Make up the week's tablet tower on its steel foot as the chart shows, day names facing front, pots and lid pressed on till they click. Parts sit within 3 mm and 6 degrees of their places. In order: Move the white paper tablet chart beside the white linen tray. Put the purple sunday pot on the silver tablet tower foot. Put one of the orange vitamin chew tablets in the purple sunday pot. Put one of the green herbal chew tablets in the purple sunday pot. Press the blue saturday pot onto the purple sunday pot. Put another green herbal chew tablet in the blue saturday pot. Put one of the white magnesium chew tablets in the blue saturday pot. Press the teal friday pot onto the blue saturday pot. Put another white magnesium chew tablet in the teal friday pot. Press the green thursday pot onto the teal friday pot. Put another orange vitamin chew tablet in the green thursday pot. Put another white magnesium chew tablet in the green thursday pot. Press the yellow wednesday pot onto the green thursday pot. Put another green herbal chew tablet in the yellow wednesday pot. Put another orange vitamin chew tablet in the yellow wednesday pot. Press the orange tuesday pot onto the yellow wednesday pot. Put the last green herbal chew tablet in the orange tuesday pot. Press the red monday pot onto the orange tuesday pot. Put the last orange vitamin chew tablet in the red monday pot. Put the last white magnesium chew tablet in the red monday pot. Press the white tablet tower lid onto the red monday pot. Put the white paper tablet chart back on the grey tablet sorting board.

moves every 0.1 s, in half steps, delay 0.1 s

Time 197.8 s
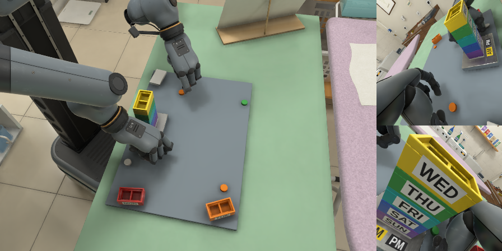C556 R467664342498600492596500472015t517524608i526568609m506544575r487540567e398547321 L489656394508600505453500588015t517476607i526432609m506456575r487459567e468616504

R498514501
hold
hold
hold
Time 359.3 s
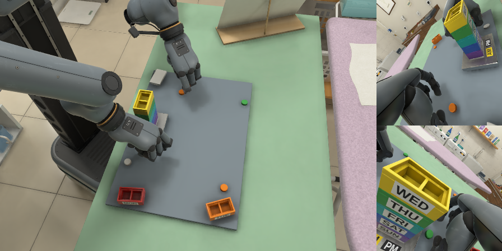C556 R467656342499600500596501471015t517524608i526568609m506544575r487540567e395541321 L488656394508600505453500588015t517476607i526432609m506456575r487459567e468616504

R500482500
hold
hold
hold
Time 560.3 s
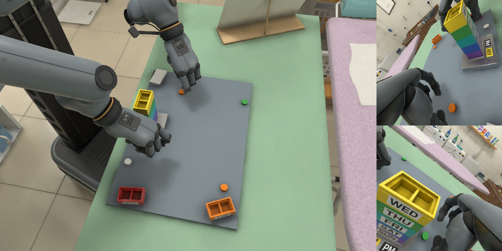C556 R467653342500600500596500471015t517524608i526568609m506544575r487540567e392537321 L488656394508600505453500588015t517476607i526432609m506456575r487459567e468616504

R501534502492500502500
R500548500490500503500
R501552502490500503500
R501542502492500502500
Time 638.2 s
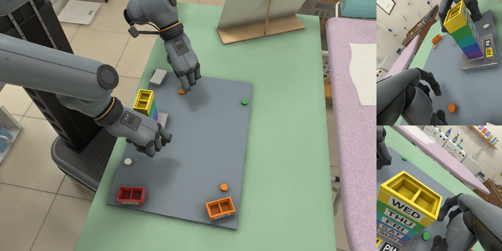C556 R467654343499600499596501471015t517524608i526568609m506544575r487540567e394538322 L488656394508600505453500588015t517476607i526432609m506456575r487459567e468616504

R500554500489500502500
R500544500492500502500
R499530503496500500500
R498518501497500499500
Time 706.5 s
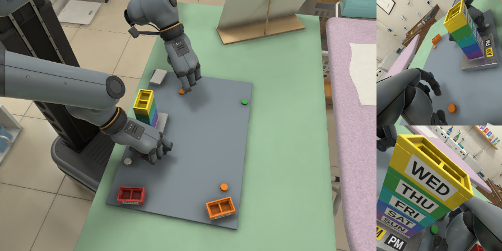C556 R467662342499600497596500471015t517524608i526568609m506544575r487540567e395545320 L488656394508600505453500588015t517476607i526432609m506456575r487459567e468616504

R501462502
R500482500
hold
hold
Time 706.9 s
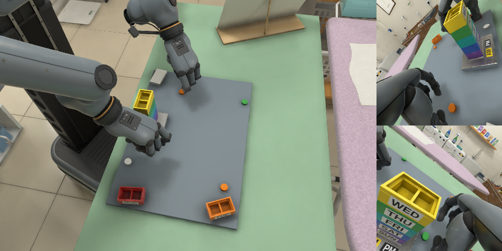C556 R467653343500600500596500471015t517524608i526568609m506544575r487540567e392538321 L488656394508600505453500588015t517476607i526432609m506456575r487459567e468616504

hold
R501516502496500500500
R501536502492500502500
R501550502490500503500
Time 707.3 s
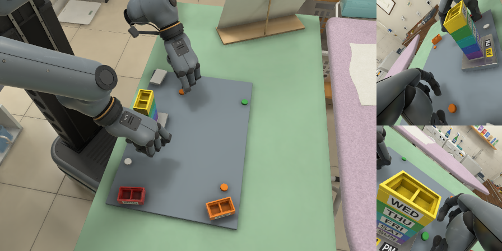C556 R467654343499600499596500471015t517524608i526568609m506544575r487540567e392539321 L488656394508600505453500588015t517476607i526432609m506456575r487459567e468616504

R502554499489500502500
R501544502
R499530503496500500500
R500518500
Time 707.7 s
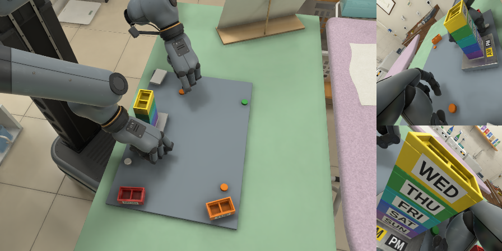C556 R467665343498600492596500471015t517524608i526568609m506544575r487540567e398547321 L489656394508600505453500588015t517476607i526432609m506456575r487459567e468616504

R500512500
R498510501
hold
hold
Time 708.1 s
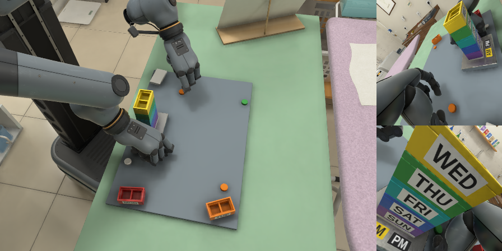C556 R467666343498600491596499471014t517525607i526568608m506544575r487540567e399549321 L488656394509600505453500588015t517476607i526432609m506456575r487459567e468616504

R497494499504500500500
R496476498511500498500
R501452497512500497500
R500436500511500498500
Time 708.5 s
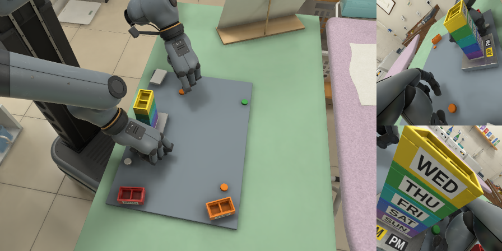C556 R467663343499600496596500471015t517524608i526568609m506544575r487540567e397548321 L489656394508600505453500588015t517476607i526432609m506456575r487459567e468616504

R498444501
R500464500e491466505
R502484499e498482504
Re501494502
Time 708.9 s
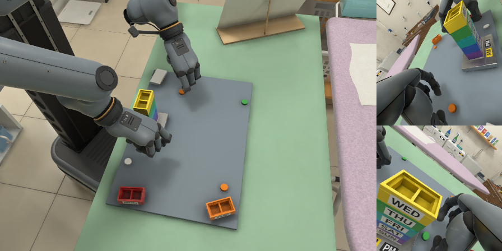C556 R467653343500600499596500471015t517524608i526568609m506544575r487540567e392539321 L488656394508600505453500588015t517476607i526432609m506456575r487459567e468616504

R500500500
hold
R498502501
R499516503497500499500
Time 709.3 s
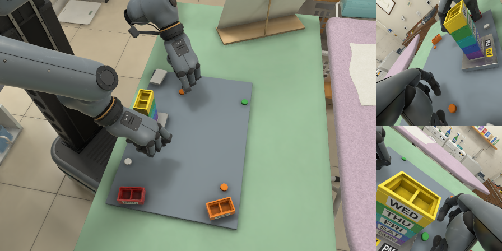C556 R467653343499600499596501471015t517524608i526568609m506544575r487540567e392538321 L488656394508600505453500588015t517476607i526432609m506456575r487459567e468616504

R501532502494500501500
R501548502490500503500
R500554500489500502500
R499542503491500501500
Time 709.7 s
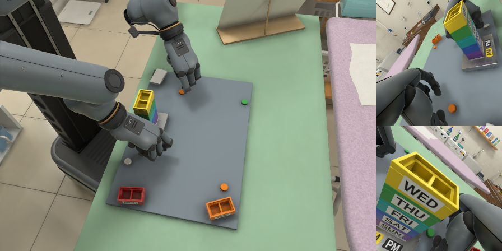C556 R467661343498600494596501471015t517524608i526568609m506544575r487540567e396543321 L488656394508600505453500588015t517476607i526432609m506456575r487459567e468616504

R498528501
R500518500
R500514500
hold
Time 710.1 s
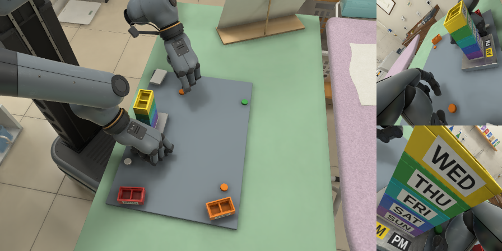C556 R467666343498600491596500471014t517525608i526568609m506544575r487540567e399549321 L488656394508600505453500588015t517476607i526432609m506456575r487459567e468616504

R498508501
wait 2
R497492499504500500500
R497476499509500499500
R501452497511500498500
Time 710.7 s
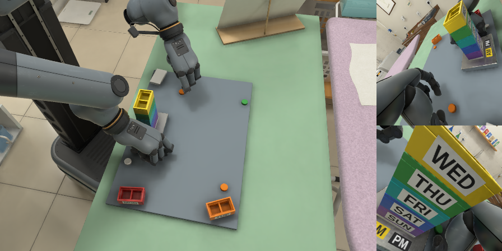C556 R467666343498600493596500471015t517525608i526568609m506544575r487540567e398549321 L488656394508600505453500588015t517476607i526432609m506456575r487459567e468616504

R500436500511500498500e476446503
R498444501e482452506
R501464502e491468505
R502482499
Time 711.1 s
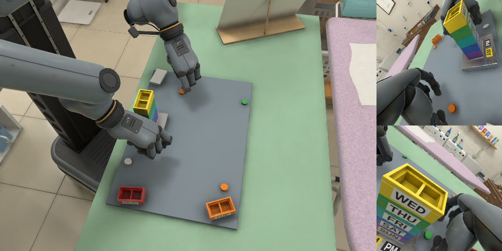C556 R467655343499600499596500471015t517524608i526568609m506544575r487540567e393540321 L488656394508600505453500588015t517476607i526432609m506456575r487459567e468616504

hold
hold
hold
R499518503497500499500
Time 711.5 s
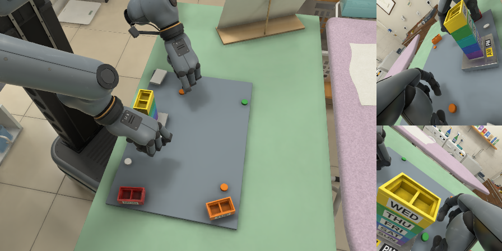C556 R467653343499600499596501471015t517524608i526568609m506544575r487540567e393538321 L489656394508600505453500588015t517476607i526432609m506456575r487459567e468616504

R499536503494500501500
R498550501490500503500
R500554500490500503500
R500544500494500501500
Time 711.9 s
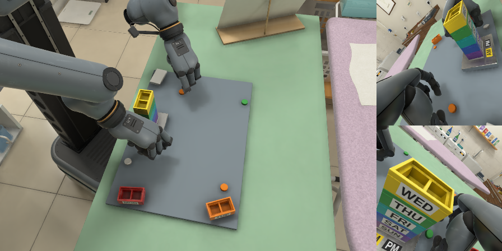C556 R467659343498600495596501471015t517524608i526568609m506544575r487540567e396543321 L488656394508600505453500588015t517476607i526432609m506456575r487459567e468616504

R500528500496500500500
R498518501
R498514501
R498510501
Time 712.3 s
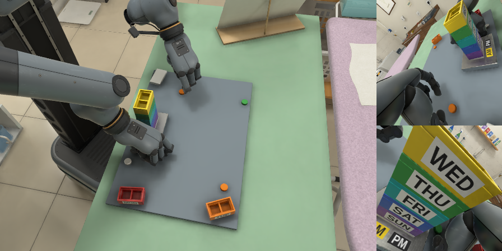C556 R467666343497600492596500471015t517524608i526568609m506544575r487540567e399548322 L488656394508600505453500588015t517476607i526432609m506456575r487459567e468616504

hold
Ri500500501
hold
R498506501
R497494499504498500500
R497476499510498497500
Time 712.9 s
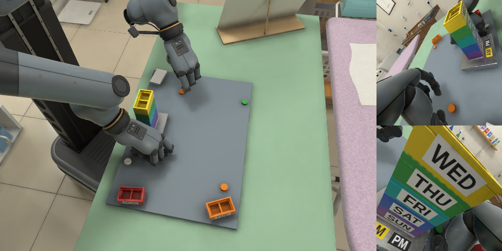C556 R467666343497600492596500470014t517525607i526568608m506544575r487540567e399549322 L488656394508600505453500588015t517476607i526432609m506456575r487459567e468616504

R499452498510500497500
R498438501510500497500
R498444501
R500462500
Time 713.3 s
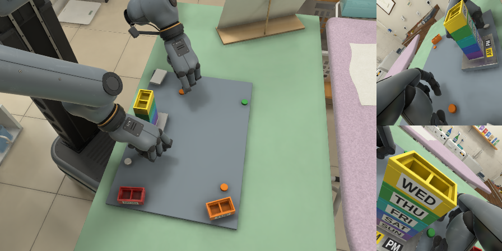C556 R467658343500600499596500471015t517524608i526568609m506544575r487540567e393542320 L488656394508600505453500588015t517476607i526432609m506456575r487459567e468616504

R501482502
R502496499
hold
hold
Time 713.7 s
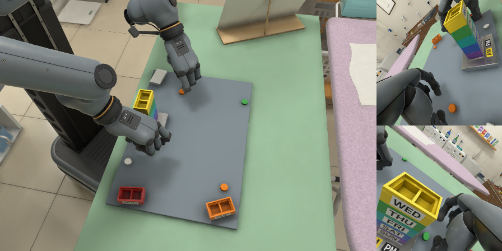C556 R467653343500600499596500471015t517524608i526568609m506544575r487540567e391538321 L488656394508600505453500588015t517476607i526432609m506456575r487459567e468616504

R500516500497500502500e516506504
R500534500492500502500e529520506
R503550501490500503500e529538502
R503554501492500502500e530542503
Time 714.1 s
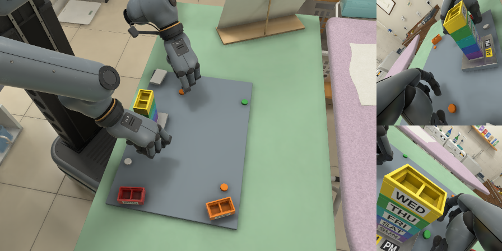C556 R467656343499600497596500471015t517524608i526568609m506544575r487540567e395540321 L488656394508600505453500588015t517476607i526432609m506456575r487459567e468616504

R500544500494500501500e523534503
R500528500496500500500
R498518501
R498514501
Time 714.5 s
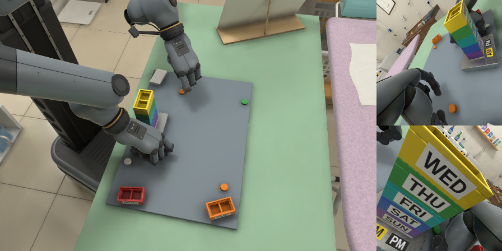C556 R467666343497600492596500471015t517524608i526568609m506544575r487540567e399547322 L489656394508600505453500588015t517476607i526432609m506456575r487459567e468615504

R497510499498500501500
hold
hold
R497494499506500499500
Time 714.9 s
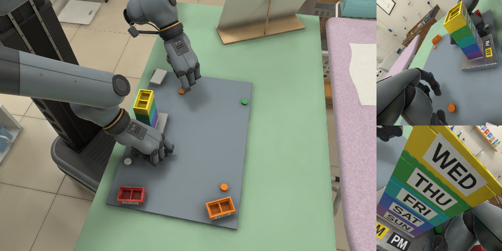C556 R467666343498600491596500471015t517525607i526568608m506544575r487540567e400548322 L488656395508600505453500588015t517476607i526432609m506456575r487459567e468615504

R497476499511500498500
R501452497512500497500
R499438498511500498500
R500444500506500499500
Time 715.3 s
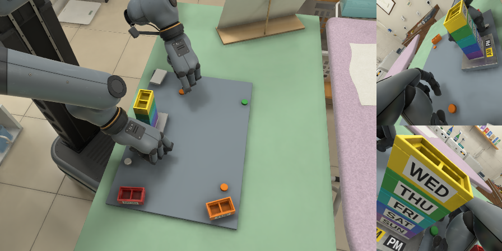C556 R467662342499600497596500471015t517524608i526568609m506544575r487540567e396544321 L488656394508600505453500588015t517476607i526432609m506456575r487459567e468616504

R499462503
R500482500
hold
hold
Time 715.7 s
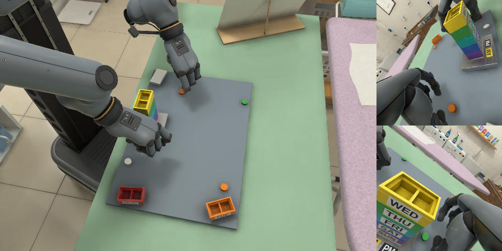C556 R467653343499600500596501471015t517524608i526568609m506544575r487540567e392538321 L488656394508600505453500588015t517476607i526432609m506456575r487459567e468616504

hold
R499516503496500500500
R499534503491500501500
R501548502489500502500
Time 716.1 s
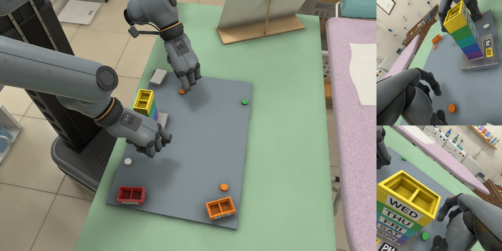C556 R467654343499600499596501471015t517524608i526568609m506544575r487540567e393539321 L488656394508600505453500588015t517476607i526432609m506456575r487459567e468616504

R503554501490500503500
R501544502492500502500
R499528503
R498518501497500499500
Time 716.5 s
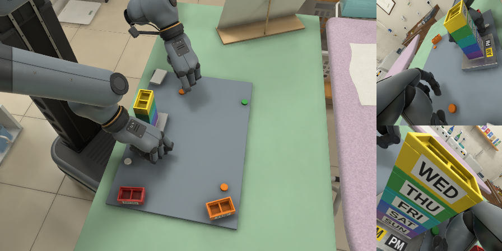C556 R467664343497600492596501471015t517524608i526568609m506544575r487540567e398547322 L489656394508600505453500588015t517476607i526432609m506456575r487459567e468616504

R498514501
hold
hold
hold
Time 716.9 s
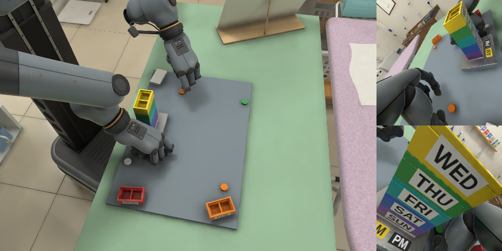C556 R467666343498600491596499471015t517524607i526568609m506544575r487540567e399549322 L488656394509600505453500588015t517476607i526432609m506456575r487459567e468615504

R499494498504500500500e496486500
R499476498511500498500
R499452498512500497500
R499438498511500498500
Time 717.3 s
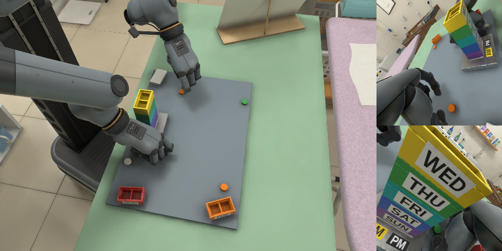C556 R467664343498600495596500471015t517524608i526568609m506544575r487540567e398547321 L488656394508600505453500588015t517476607i526432609m506456575r487459567e468616504

R500446500506500499500
R500462500
R500482500
hold
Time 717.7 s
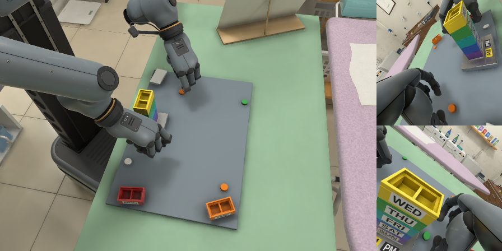C556 R467653343500600500596500471015t517524608i526568609m506544575r487540567e393538321 L488656394508600505453500588015t517476607i526432609m506456575r487459567e468616504

hold
hold
R499516503497500502500
R499534503492500502500
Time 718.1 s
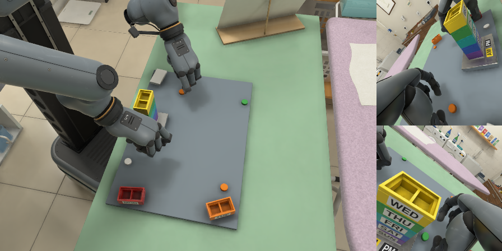C556 R467653343499600500596501471015t517524608i526568609m506544575r487540567e393538321 L488656394508600505453500588015t517476607i526432609m506456575r487459567e468616504

R500548500491500501500
R501552502491500501500
R500544500492500502500
R500528500
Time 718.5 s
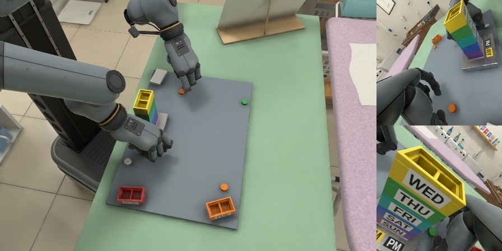C556 R467662343498600494596500471015t517524608i526568609m506544575r487540567e397545321 L488656394508600505453500588015t517476607i526432609m506456575r487459567e468616504

R500518500497500499500
R498514501
hold
hold
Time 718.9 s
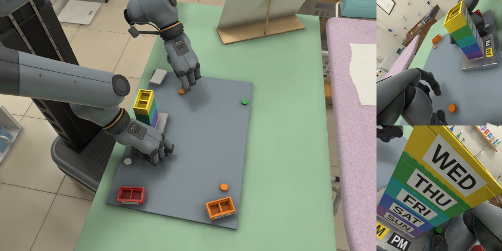C556 R467666343498600491596499471015t517524607i526568609m506544575r487540567e399549322 L488656394508600505453500588015t517476607i526432609m506456575r487459567e468616504

R498508501
hold
R498506501
R498494501505500501500
R497476499511500498500
R499450498511500498500e475460496
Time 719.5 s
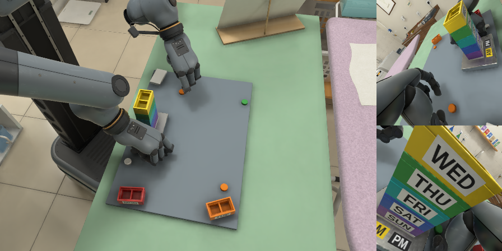C556 R467666343498600493596500471015t517524608i526568609m506544575r487540567e399548322 L488656394508600505453500588015t517476607i526432609m506456575r487459567e468616504

R497438499511500498500e479446503
R500444500
R501462502
R503482501
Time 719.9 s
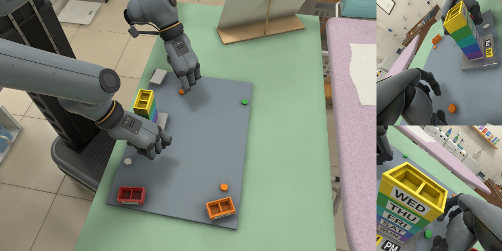C556 R467655343499600500596501471015t517524608i526568609m506544575r487540567e394539321 L488656394508600505453500588015t517476607i526432609m506456575r487459567e468616504

hold
hold
hold
R498516501496500500500
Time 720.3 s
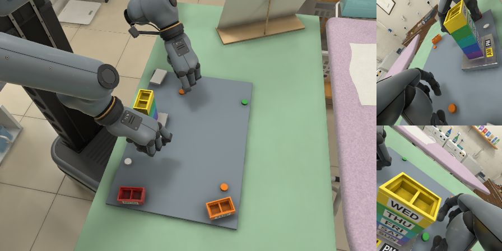C556 R467653343499600500596501471015t517524608i526568609m506544575r487540567e393537322 L488656394508600505453500588015t517476607i526432609m506456575r487459567e468616504

R498534501491500501500
R500550500489500502500
R500554500492500502500
R500544500494500501500
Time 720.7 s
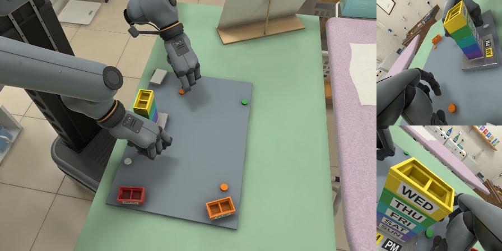C556 R467659343498600495596500471015t517524608i526568609m506544575r487540567e396542322 L488656394508600505453500588015t517476607i526432609m506456575r487459567e468616504

R498530501496500500500
R498518501
R500512500497500499500
R498510501
